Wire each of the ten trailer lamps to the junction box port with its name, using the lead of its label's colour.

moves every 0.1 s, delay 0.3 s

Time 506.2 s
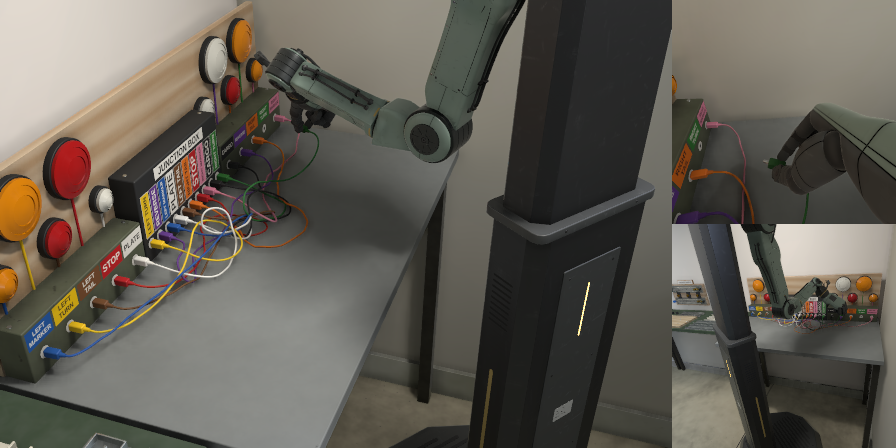C531 R479683656473590535579500561000t520543648i521570650m508554576r487552568e544643565

R500508527500512500500
R500507526500510500500
R500506523500508500500
R500505517500506500500
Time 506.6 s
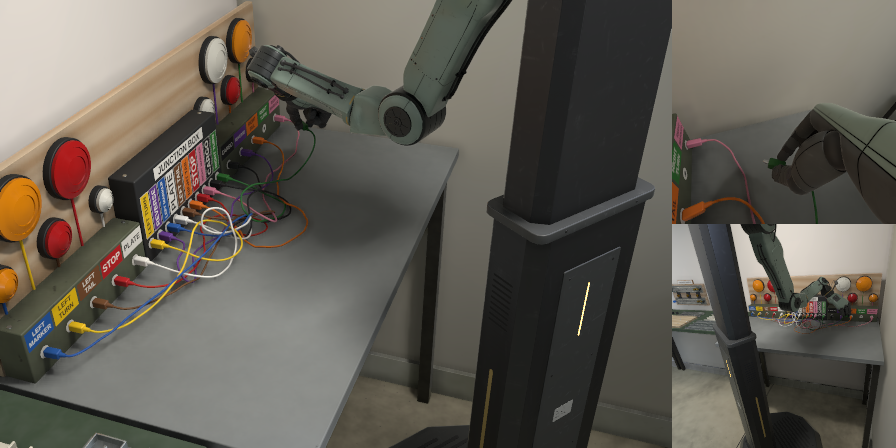C531 R479686665482590539591500541000t520543648i521570650m508554576r487552568e533639574

R500502510500504500500
R500500504t503514495i503485494
Rt502508498i501490497r500500499
R500500500t502506498i501493497
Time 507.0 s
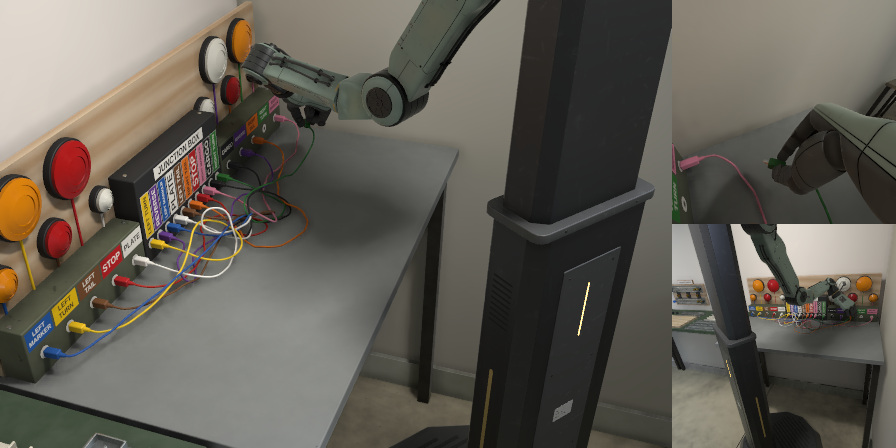C531 R479688674487590541595500530000t520543648i521570650m508554576r487552568e526634582

Rt501507498i501493498
hold
hold
hold
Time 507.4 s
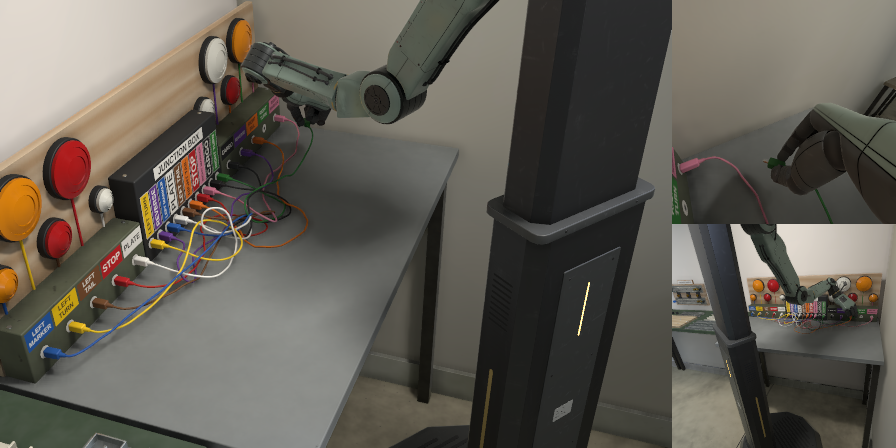C531 R479688675487590541595500530001t521542648i521570650m508554576r487552567e525633584

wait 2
R500500503
R500501506
R501501511
R501502515500499500500
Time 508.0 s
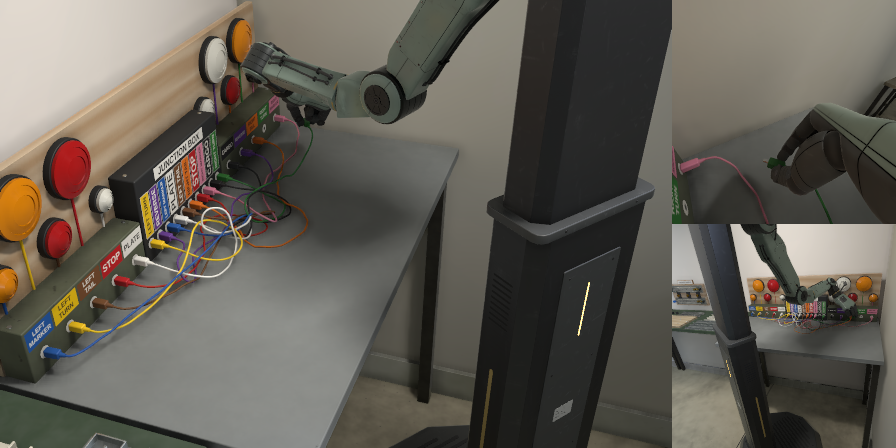C531 R479688675487590541595500530001t521542648i522571650m508554576r487552567e525633584

R501502520
R502502522
R502502523501499500500t500508498i501492497
R502503523t500507498i501493498
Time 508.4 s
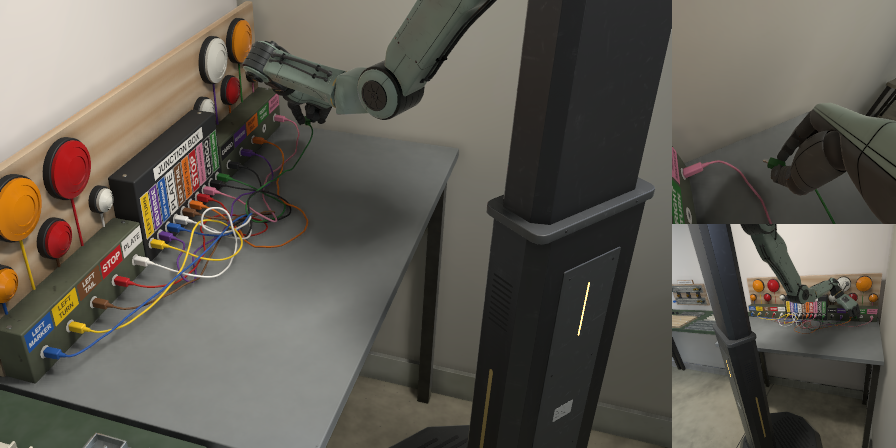C531 R480689679487590541595500530001t521542648i522571650m508554576r487552567e524631586

R502502523
R501502523500499500500t500510497i501492497
R501502523500498500500t500508498i501493498
R501502521500498500500t500509498i501492498
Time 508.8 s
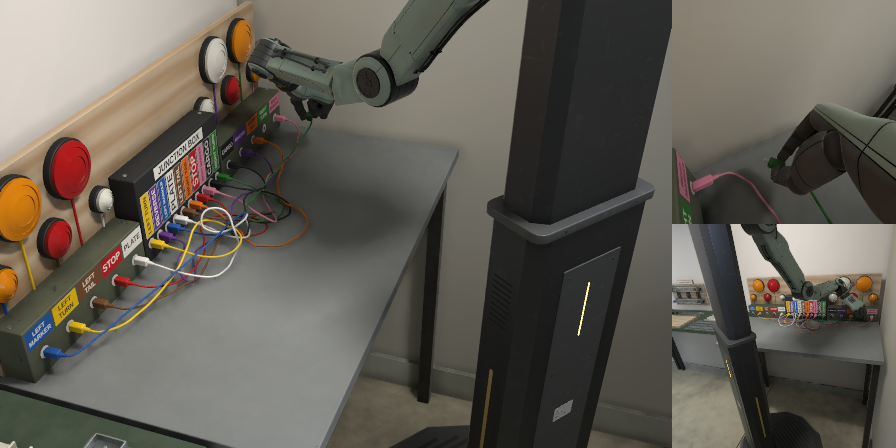C531 R481690689486590542595500531001t521542649i521570650m508554576r487552567e521627593

R500502515500496500500t500511497i502491497
R499502510501492500500t499508498i501492498
R497503502501488500500t500510497i502490497
R496503496500485501500t500512496i502489496
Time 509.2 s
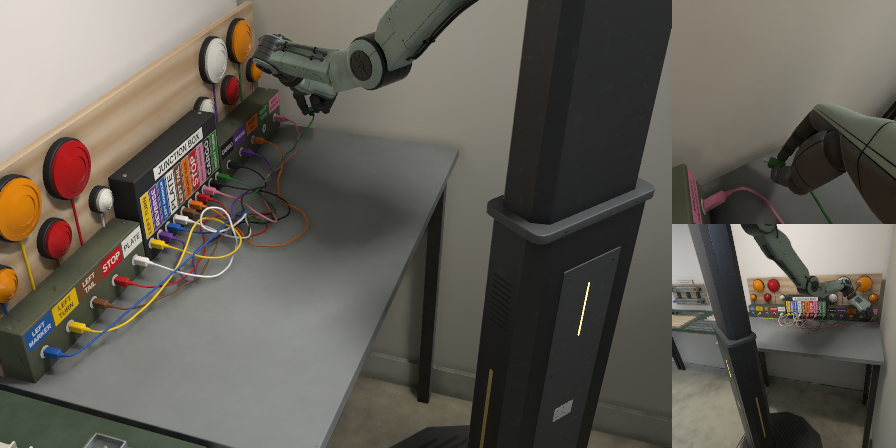C531 R481692699486590541594500533001t521542649i521571650m508554576r487552567e519622600

R495503493500484501500t500514495i502487495
R495503492500483500500t500512496i502489496
R494503491500482500500t499510497i501491497
R494503491501482500500t499508498i501492498
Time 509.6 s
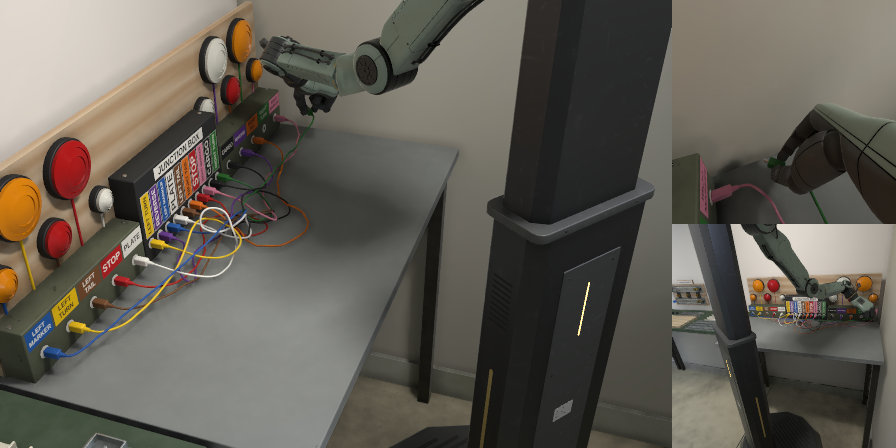C531 R480693701479590538587500549001t521542649i522570650m508554576r487552567e523626597

R492503492501482500500
R489503492500482501500t500508498
R485503494500483501500t500507498i501493498
R481503495500483500500t501509497i502491497
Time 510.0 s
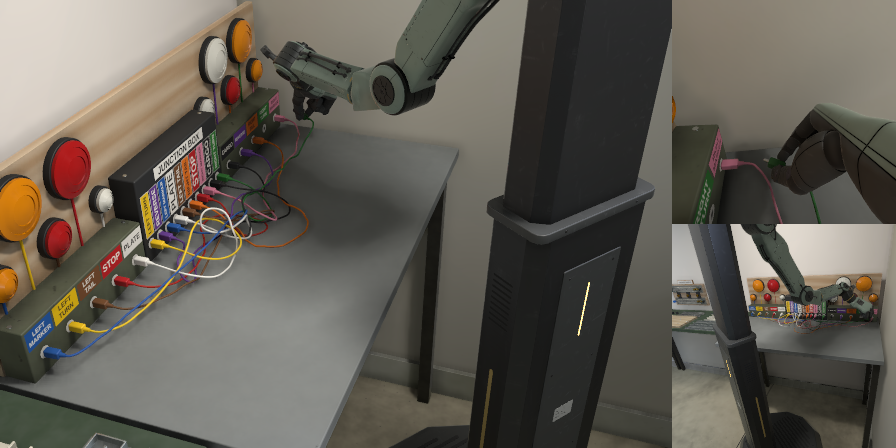C531 R477694697470590531572499570001t520542648i521571650m508554576r487552567e531633590

R480504496500484500500t500508497i501492497
R481506497500485501500t501510497i502490497
R484508498500489501500t501512496i502488496
R488509500500493500500t501514496i502487496
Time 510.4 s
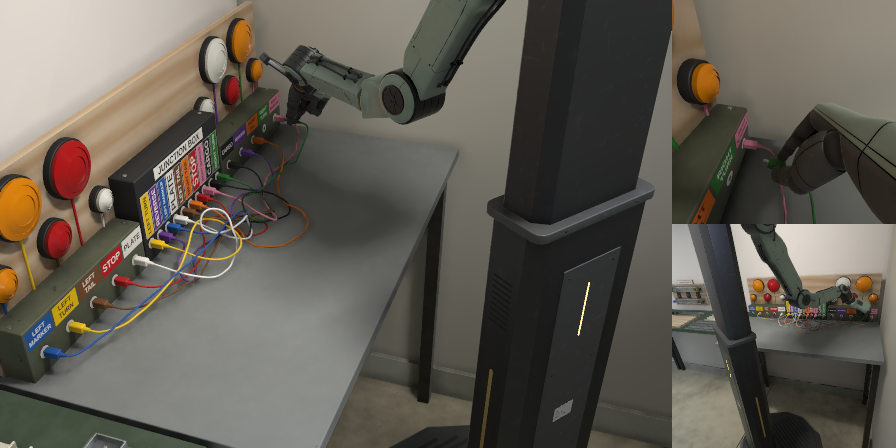C531 R470695694463590522551500586001t520542649i521571650m508554576r487552567e534635587

R492509500500496500500t500512497i501489496
R494507501t500510498i501490497
Rt500507498i501493498
hold
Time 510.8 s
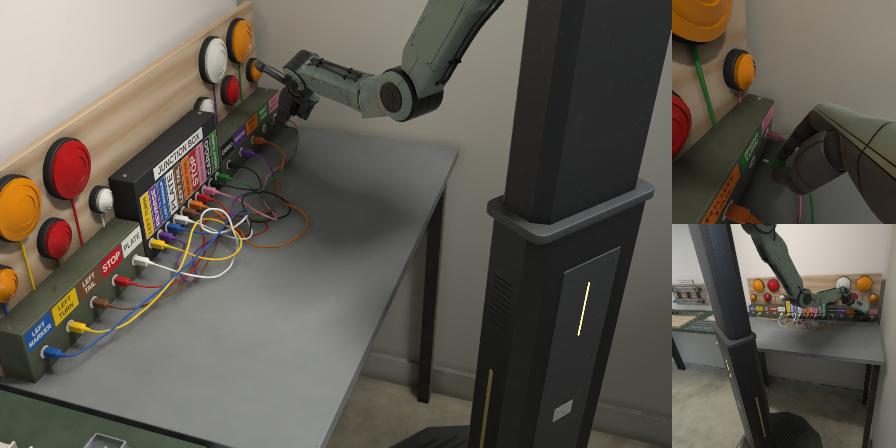C531 R463699693459590516535500594001t520543648i522570650m508554576r487552567e533634589

hold
R498501500500501500500
R495501501500503500500
R493501501500503500500
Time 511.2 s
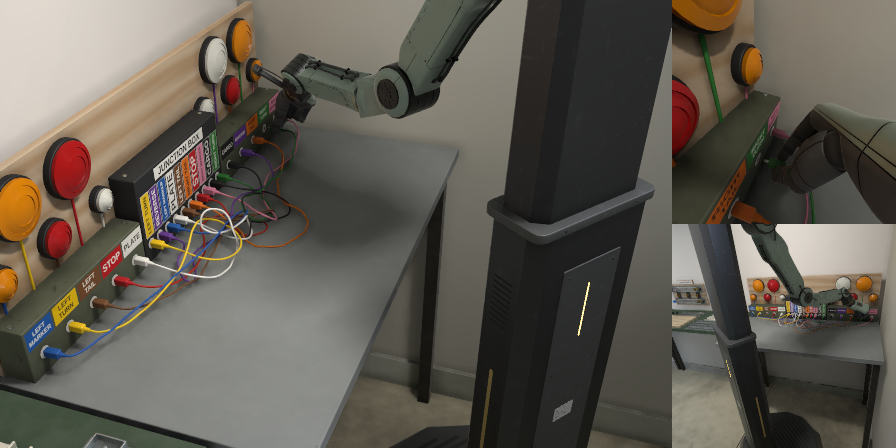C531 R461701693459590515534500594001t520542649i521571650m508554576r487552567e532633590

R492501501
R494500501
R496500501
R496500501t501509497i501491497
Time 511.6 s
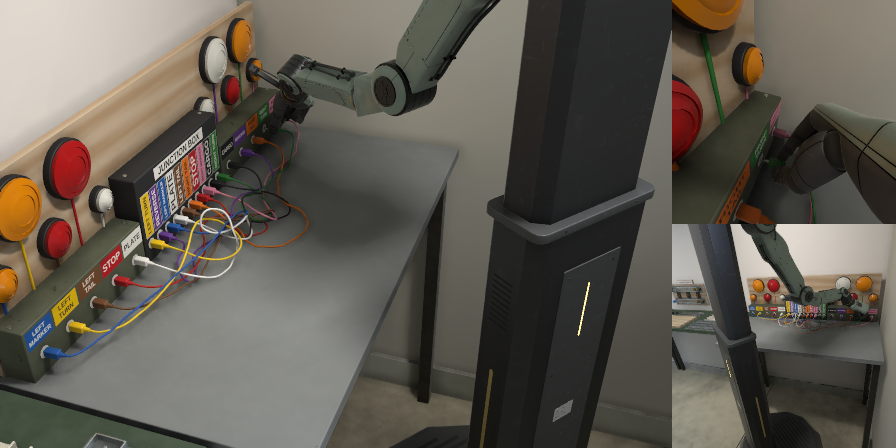C531 R459701693459590516537500593001t520542649i521571650m508554576r487552567e530632591

R496500501t502511497i502489496
R496500500500500501500t502512496i502487495
Rt503514496i503485495
Rt503515495i503483494
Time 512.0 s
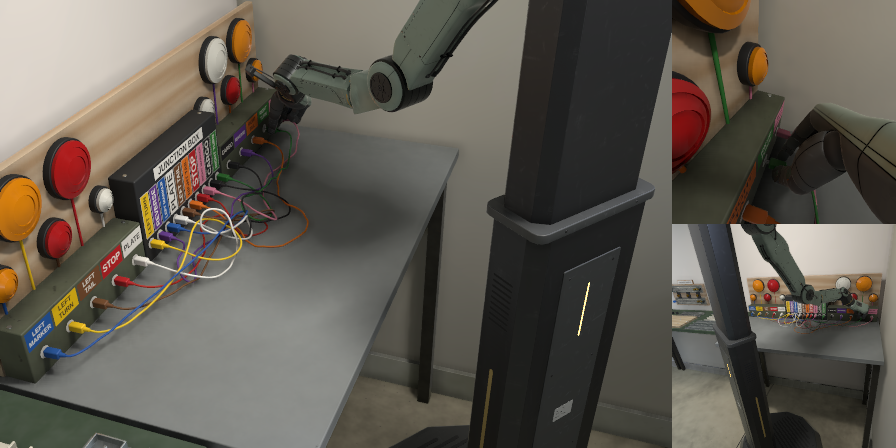C531 R458701694460590516537500593001t519543648i521571650m508554576r487552567e528631592

R497499501500500500500t503516495
Ri503482494
Rt503518494i503480493
Rt504520493i504478492
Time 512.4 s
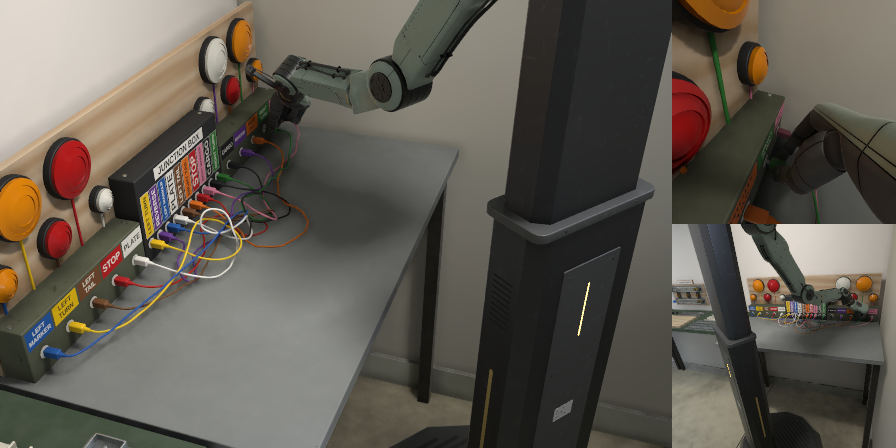C531 R458701694459590516537500593000t519544648i522571650m508554576r487552567e528631592

R496500500i504478491
hold
R495500500
R494500500
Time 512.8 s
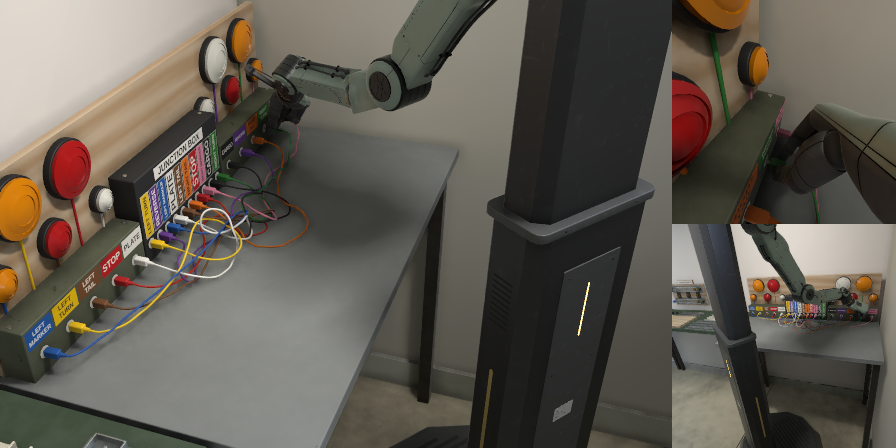C531 R457701694460590516538500593000t519544648i521571650m508554576r487552567e528631592

R493500501
R493500501
R492500500
R491500500
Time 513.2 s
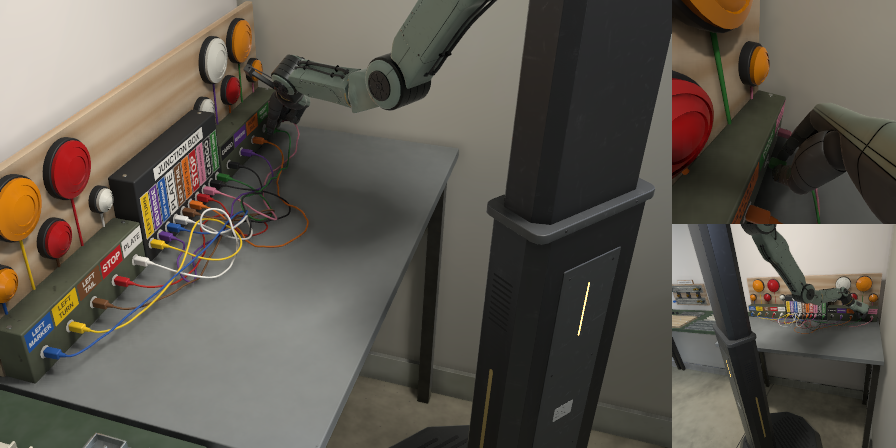C531 R457701694460590516538500593000t519544648i521570650m508554576r487552567e527630593

R491500500
R491500500
hold
R492500500
